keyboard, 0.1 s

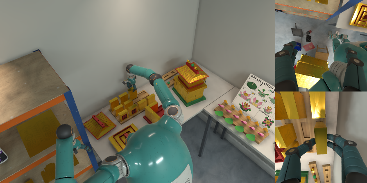R -122 1396 1423, -2 100 3, -59 -4 81, 25, tips 0 -21 145, 12 21 146, -12 21 146. L -367 1068 594, 0 100 0, 73 0 68, 126, tips 0 75 145, 12 -74 147, -12 -74 147. Base. Camera 2268, -4 71 71, 100 5 0

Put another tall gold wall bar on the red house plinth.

R> d5 r18 s1 x15 middle 0 -1 0
